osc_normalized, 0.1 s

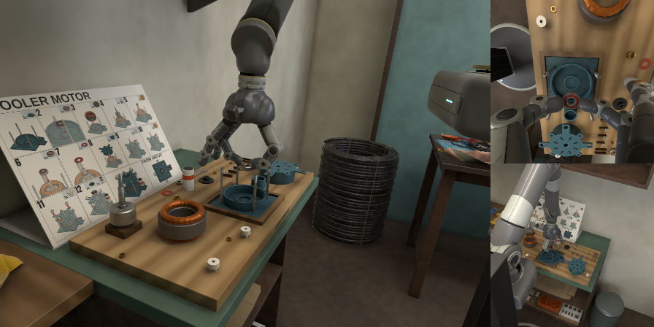R 512 -38 125, 0 0 -100, 99 -13 0, 23, tips 0 -26 158, 30 101 173, 0 21 160, -30 101 173. Camera 305 635 379, 28 -90 -34, -95 -32 6

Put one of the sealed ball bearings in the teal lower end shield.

[-0.003, 0.003, -0.071, 0.000, 0.000, 0.000, 0.89, 0.000, 0.000, 0.000, 0.000, 0.000, 0.000, 0.000, 0.000, 0.000, 0.000, 0.000, 0.000]
